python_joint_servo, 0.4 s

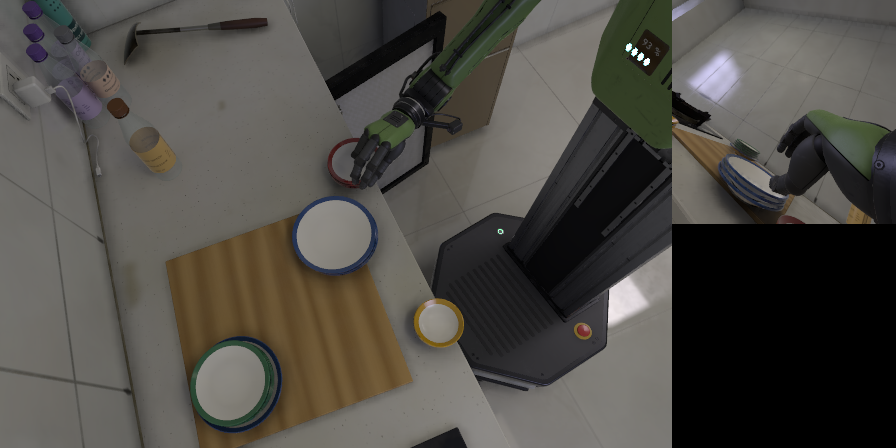R joints -38 29 98 36 23, 344 -240 500, 78 28 -56, 53 19 83, 36, tips 15 20 125, 24 70 125, 7 71 125, -10 40 66. Torso joints 799. Base. Camera 535 151 1254, -12 -41 -90, -86 49 -11
arm.servo_j([-0.659, 0.510, 1.715, 0.637, 0.394])
arm.gripper.move(0.036)
arm.move_thumb(0.015, 0.020, 0.125)
arm.move_index(0.024, 0.070, 0.125)
arm.move_middle(0.007, 0.071, 0.125)
arm.move_ring(-0.010, 0.040, 0.066)
torso.move(0.799)
base.move(0.000, 0.000, 0.000)

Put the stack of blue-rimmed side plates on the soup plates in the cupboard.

arm.servo_j([-0.657, 0.506, 1.710, 0.644, 0.395])
arm.gripper.move(0.020)
arm.move_thumb(0.015, 0.025, 0.124)
arm.move_index(0.024, 0.067, 0.125)
arm.move_middle(0.007, 0.068, 0.125)
arm.move_ring(-0.010, 0.040, 0.067)
